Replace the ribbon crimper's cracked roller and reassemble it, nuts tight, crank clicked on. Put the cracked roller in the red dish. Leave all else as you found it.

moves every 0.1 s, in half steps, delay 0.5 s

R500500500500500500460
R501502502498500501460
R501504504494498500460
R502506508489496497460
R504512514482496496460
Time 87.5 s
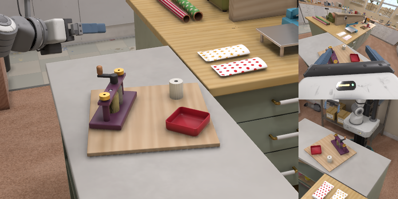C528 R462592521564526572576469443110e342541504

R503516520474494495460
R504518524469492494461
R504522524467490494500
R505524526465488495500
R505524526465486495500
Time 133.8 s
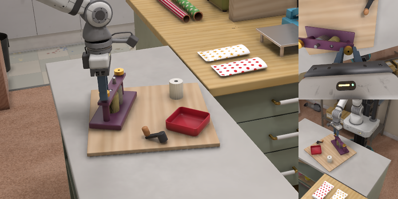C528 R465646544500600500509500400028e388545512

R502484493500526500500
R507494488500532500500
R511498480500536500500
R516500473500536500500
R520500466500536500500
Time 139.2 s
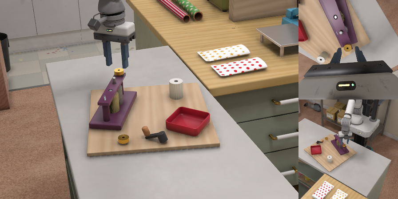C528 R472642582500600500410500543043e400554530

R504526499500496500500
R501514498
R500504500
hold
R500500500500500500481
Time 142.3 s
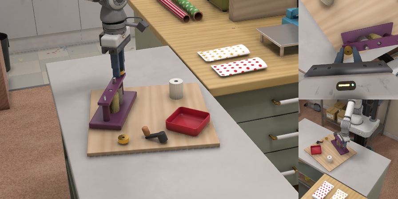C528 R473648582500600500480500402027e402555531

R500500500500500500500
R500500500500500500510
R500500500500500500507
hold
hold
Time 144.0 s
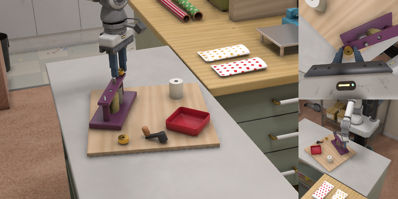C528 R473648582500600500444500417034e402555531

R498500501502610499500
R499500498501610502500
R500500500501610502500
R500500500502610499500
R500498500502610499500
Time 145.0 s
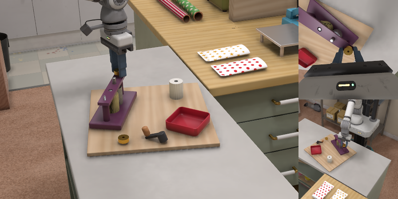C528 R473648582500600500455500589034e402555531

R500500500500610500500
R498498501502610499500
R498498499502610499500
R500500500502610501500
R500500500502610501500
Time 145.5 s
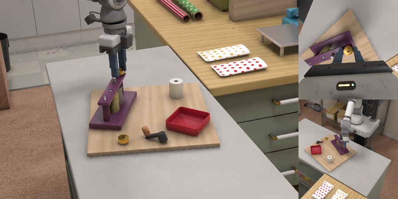C528 R473648582500600500545500589034e402555531

R500500500500610500500
R500500500500602500500
R500500500502562499500
R500500500500522500500
R500498500
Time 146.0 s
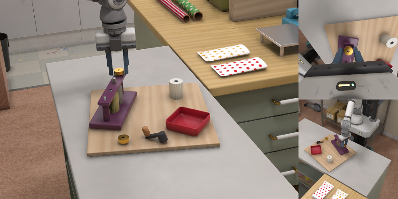C528 R473648582500600500600500496034e402555531

R500500500500500500491
hold
hold
R500498500
R500498500500492500500
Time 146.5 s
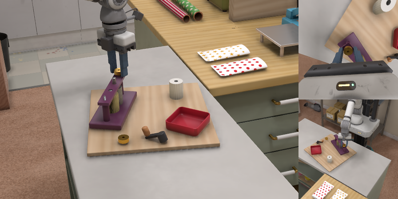C528 R473648582500600500574500433034e402555531

R500498500500454500494
R500498500500412500500
R500498500498394499500
R500498500498390499500
R500498500499390498500
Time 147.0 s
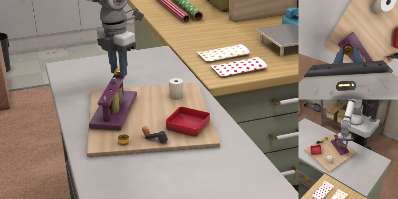C528 R473648582500600500574500432029e402555531

R500498500500390500500
R500498500498390499500
R500498500498390499500
R500498500500390500500
R500498500500390500500
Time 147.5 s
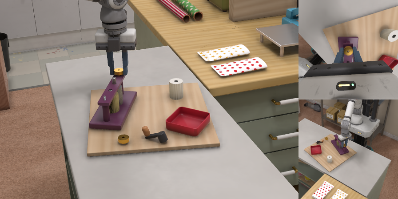C528 R473648582500600500600500491028e402555531

R500498500499390498500
R500498500498390499500
R500498500498390499500
R500498500498390501500
R500498500498390501500
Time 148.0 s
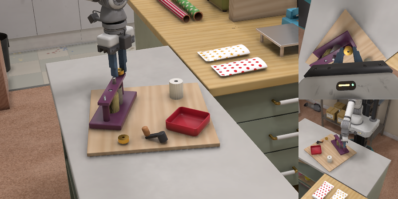C528 R473648582500600500550500587028e402555531

R500498500498390499500
R500498500499390498500
R500498500499390498500
R500498500498390499500
R500498500498390499500
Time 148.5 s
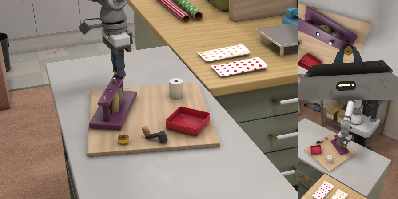C528 R473648582500600500451500587028e402555531

R500498500499390498500
R500498500499390498500
R500498500499390498500
R500498500499390498500
R500498500499390498500
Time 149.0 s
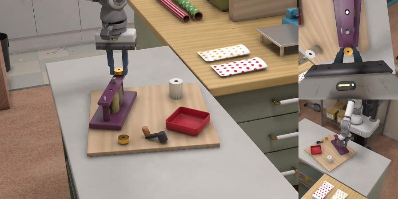C528 R473648582500600500401500512028e402555531

R500498500499390498500
R500498500500390500500
R500498500498398501510
R500498500499436498505
R500500500499476498500
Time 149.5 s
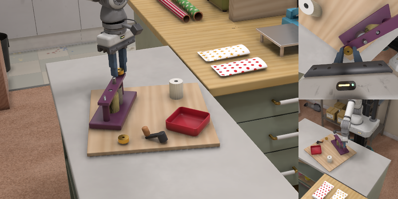C528 R473648582500600500448500415028e402555531

R500500500500496500500
hold
hold
hold
hold
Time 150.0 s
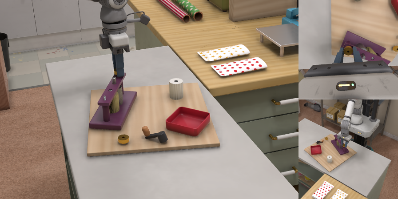C528 R473648582500600500531500405028e402555531

hold
R500498500500546500500
R500498500500590500500
R500500500501604502500
R500500500502606501500
R500500500502608499500
R498500499500608500500
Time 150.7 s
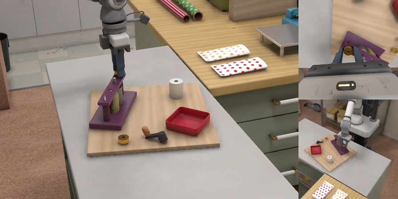C528 R473648582500600500535500406033e402555531

R498500501500606500500
R500500500500606500500
R500498500502608501500
R500498500502608501500
R500500500500606500500
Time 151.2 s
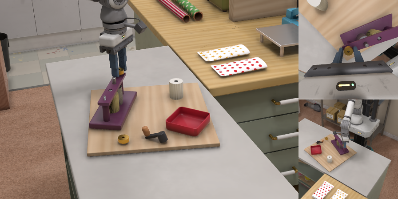C528 R473648582500600500446500416033e402555531

R500500500500606500500
R500500500502606499500
R499500498502606501500
R500500500502608501500
R500498500500608500500
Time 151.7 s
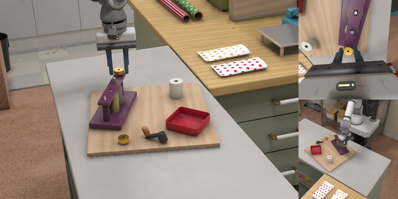C528 R473648582500600500400500501033e402555531

R500498500500606500500
R500500500502606501500
R500500500502608501500
R500500500500608500500
R498500501500606500500
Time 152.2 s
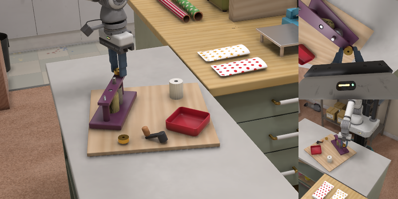C528 R473648582500600500448500585033e402555531

R500500500502606499500
R499500498502606499500
R500498500502606501500
R500498500502608501500
R500500500500608500500
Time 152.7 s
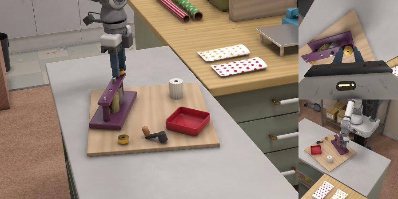C528 R473648582500600500545500590033e402555531

R500500500500606500500
R500500500502598499500
R499500498502562499500
R498498501500522500500
hold
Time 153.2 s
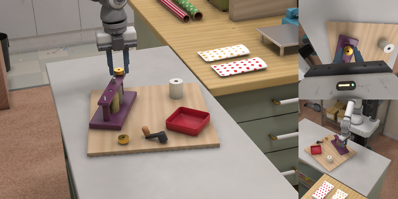C528 R473648582500600500599500510033e402555531

R500500500500500500491
hold
hold
hold
R500500500500492500500
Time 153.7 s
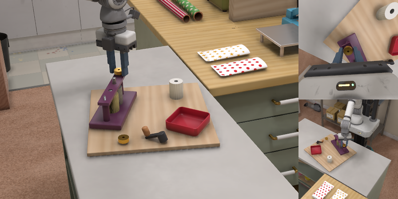C528 R473648582500600500584500445033e401555531

R500500500500454500494
R500500500498416501500
R500500500498398501500
R500500500499394498500
R500500500499392498500
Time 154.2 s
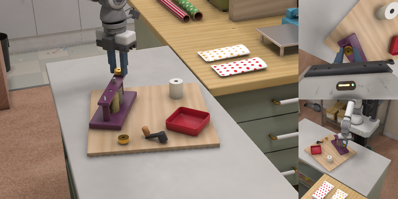C528 R473648582500600500584500445029e402555531

R500500500498392499500
R500500500498394499500
R500500500500394500500
R500498500500392500500
R500498500498392501500
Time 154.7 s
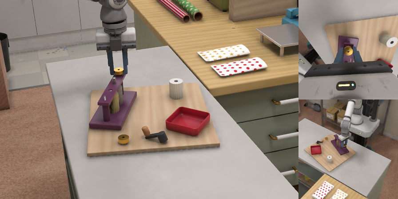C528 R473648582500600500599500515028e402555531

R500498500498394499500
R500500500499394498500
R500500500500392500500
R500500500498392501500
R500500500498394499500
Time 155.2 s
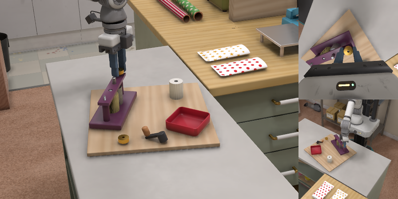C528 R473648582500600500549500587028e402555531

R500500500498394499500
R500500500498394499500
R500500500499392498500
R500500500499392498500
R500500500499394498500
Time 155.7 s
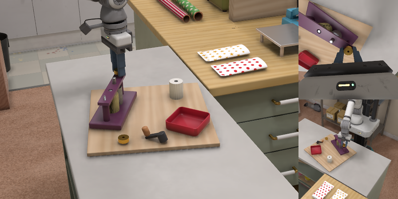C528 R473648582500600500443499582028e402555531

R500498500499394498500
R500498500499392498500
R500498500499392498500
R500500500499394498500
R500500500499394498500
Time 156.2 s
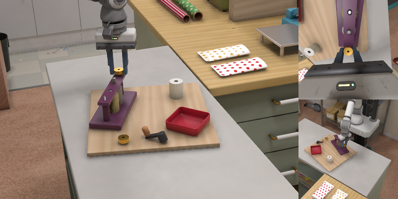C528 R473648582499600500400499496028e402555531

R500500500499392498500
R500498500499392498500
R500498500499400498510
R500500500499438498505
hold
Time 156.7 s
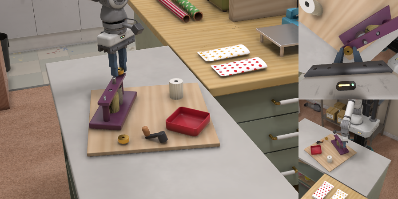C528 R473648582499600500450500413028e402555531

hold
R500498500500500500500
hold
hold
hold
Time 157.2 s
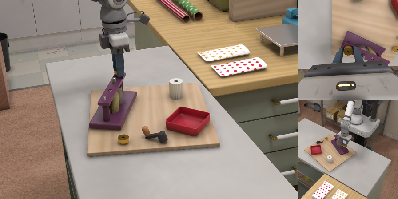C528 R473648582500600500534500406037e401555531

R500500500500546500500
R500500500501592502500
R500500500501608502500
R500500500500610500500
R498500501502610499500
R498500501502610499500
R499498498501610502500
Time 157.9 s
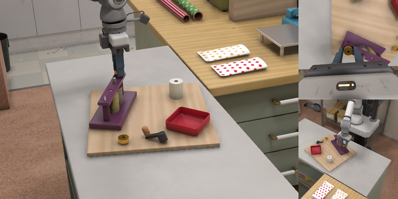C528 R473648582500600500522500403033e401555531

R500498500501610502500
R500500500502610499500
R500500500502610499500
R500500500501610502500
R500500500501610502500
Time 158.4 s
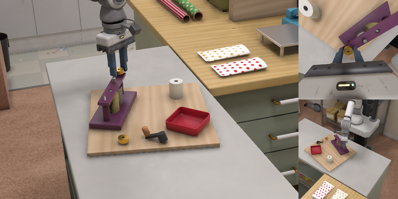C528 R473648582500600500428500431033e401555531

R500500500500610500500
R499498498502610499500
R500500500502610499500
R500500500502610501500
R500500500501610502500
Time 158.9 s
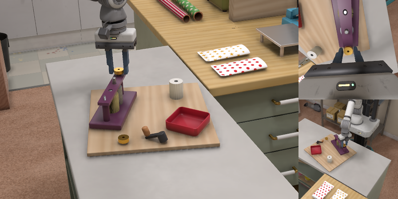C528 R473648582500600500404500527033e402555531

R500498500501610502500
R500500500502610499500
R500500500502610499500
R499500498500610500500
R500500500501610502500
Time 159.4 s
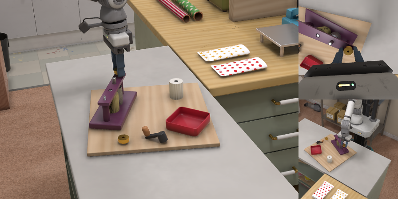C528 R473648582500600500474500597033e402555531

R498500501502608499500
R500498500502610499500
R500498500502610499500
R500500500501610502500
R498500501501610502500
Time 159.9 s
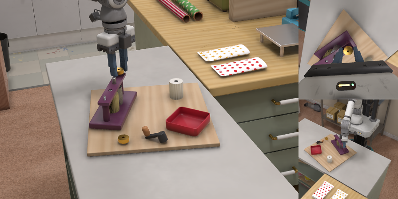C528 R473648582500600500570500571033e402555531

R500500500502602499500
R500500500502564499500
R499498498500522500500
hold
R500500500500500500491
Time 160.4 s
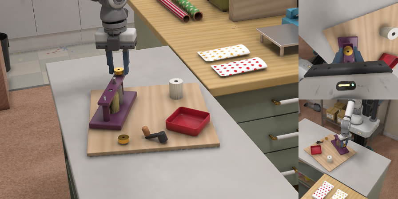C528 R473648582500600500597500476033e402555531

hold
hold
hold
R500500500500492500500
R500500500499454498496
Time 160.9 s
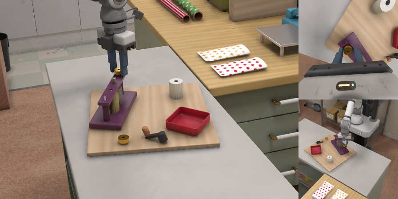C528 R473648582500600500574500433033e402555531

R500500500498412499500
R500498500498394501500
R500498500500390500500
R500500500500390500500
R500500500499390498500
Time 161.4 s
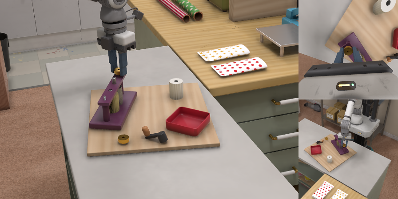C528 R473648582500600500575500434028e402555531

R500500500499390498500
R500500500498390499500
R500500500498390499500
R500500500498390499500
R500500500500390500500
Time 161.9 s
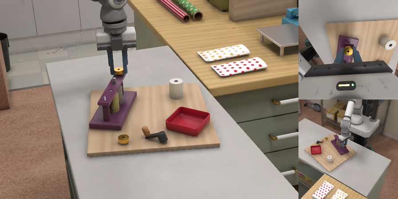C528 R473648582500600500598500522027e402555531

R500500500500390500500
R500498500498390499500
R500498500498390499500
R500500500498390499500
R500500500498390501500
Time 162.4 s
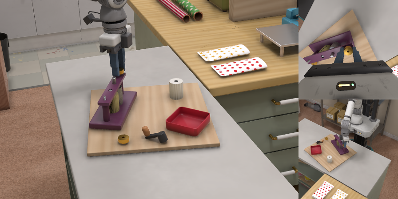C528 R473648582500600500531500595027e401555531

R500500500498390501500
R500500500499390498500
R500500500499390498500
R500500500498390499500
R500500500498390499500
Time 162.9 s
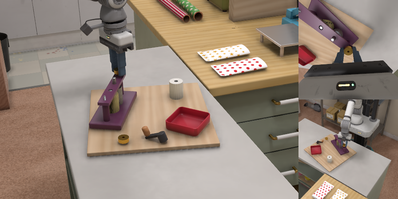C528 R473648582500600500434500575027e401555531

R500500500499390498500
R500500500499390498500
R500500500499390498500
R500500500499390498500
R500500500498390499500
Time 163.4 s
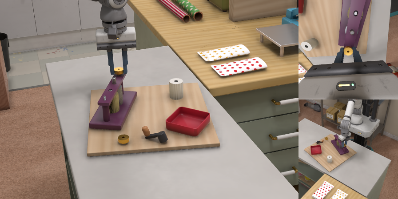C528 R473648582500600500402500481027e402555531

R500500500498390499500
R500500500498398501510
R500500500500436500507
hold
hold
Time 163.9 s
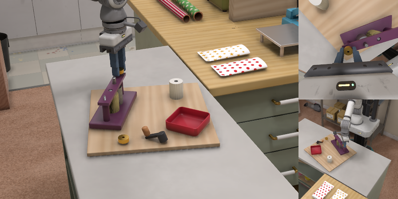C528 R473648582500600500467500406027e401555531

R500498500500500500500
hold
hold
hold
R500500500500546500500
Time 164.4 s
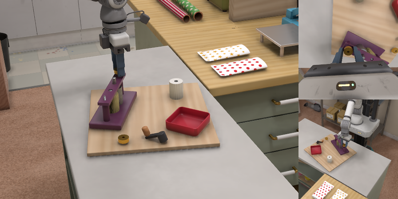C528 R473648582500600500535500406034e402555531

R500500500500590500500
R498500501501606502500
R498500501501608502500
R500500500500608500500
R500500500502606499500
R500500500502606499500
R499498498500608500500
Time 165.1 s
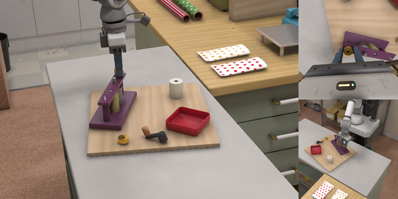C528 R473648582500600500503500400034e401555531

R500498500501608502500
R500500500502608501500
R500500500502608499500
R500500500500608500500
R500500500501608502500
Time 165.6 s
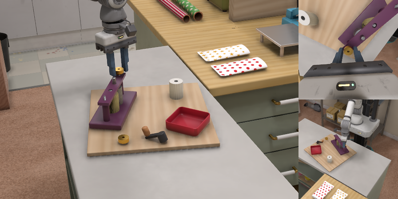C528 R473648582500600500417500444034e401555531

R500500500502606501500
R499498498502606499500
R498498499500608500500
R500500500501608502500
R501500502502608501500
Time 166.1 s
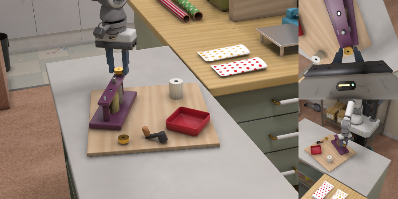C528 R473647582500600500409500542034e401555531

R500500500502608499500
R499500498500606500500
R500500500501606502500
R500500500502608499500
R500498500502608499500
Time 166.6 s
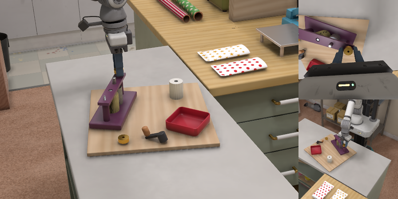C528 R473647582500600500487500599034e402555531

R498498501502608499500
R500500500501608502500
R500500500501608502500
R500500500502606499500
R500500500502600499500
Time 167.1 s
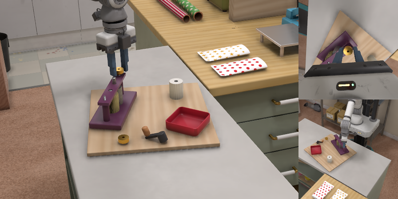C528 R473648582500600500577500563034e402555531

R500498500500562500500
R500500500500522500500
hold
R499498498500500500490
R500498500
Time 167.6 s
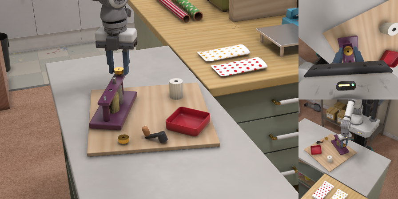C528 R473648582500600500595500468034e402555531

hold
hold
R500500500500492500500
R500500500500454500500
R500500500500414500496
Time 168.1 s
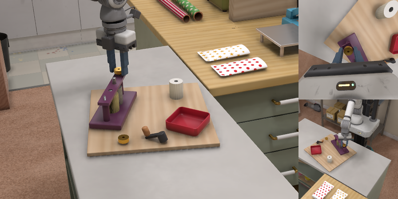C528 R473647582500600500582500442034e401555531

R500500500498396499500
R500500500498394499500
R500500500499394498500
R500500500500392500500
R500500500498392501500
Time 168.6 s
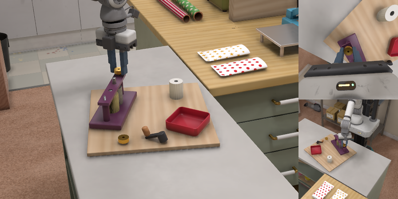C528 R473647582500600500589500455027e402555531

R500500500499392498500
R500500500499392498500
R500500500498392499500
R502500499498392499500
R502500499498394501500
